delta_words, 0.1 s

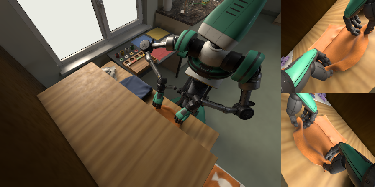R 105 932 531, 1 100 -1, -32 0 -95, 15, tips 15 28 125, 21 59 126, 4 59 125, -12 51 121, -27 57 109. L 238 932 412, -1 100 0, 85 1 53, 15, tips 15 -29 124, 21 -59 125, 4 -59 125, -12 -56 122, -28 -59 110. Base. Camera 949, -5 81 58, 100 6 0

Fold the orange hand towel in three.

R left 1 down 4 near 3 tipaway 0 close 15t500507500i500493500m500495500r500497501l500495500 L left 3 down 4 near 2 tipaway 0 close 8t500495500i500504500m500505500r500505500l501506500
